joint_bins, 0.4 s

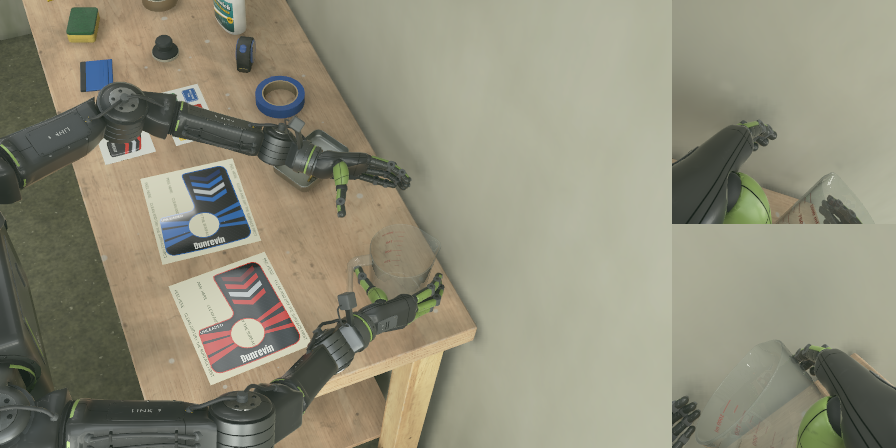R joints 89 23 -125 68 -39 -29 -127, 727 -63 88, 47 86 -20, 88 -48 0, 96, tips 15 -26 114, 21 121 114, 4 122 115, -13 122 112, -28 117 93. L joints 86 25 -109 51 35 19 143, 737 70 145, 18 -96 -22, -98 -18 0, 96, tips 15 27 114, 21 -121 114, 4 -122 116, -12 -122 112, -28 -115 94. Torso joints 414. Camera 236 -821 1399, 26 55 -80, 92 -38 4

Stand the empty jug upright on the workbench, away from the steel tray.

130 137 128 136 123 129 129 255 128 128 128 128 128 128 128 128 128 128 128 128 128 128 128 128 128 128 128 128 128 128 255 128 128 128 128 128 128 128 128 128 128 128 128 128 128 128 128
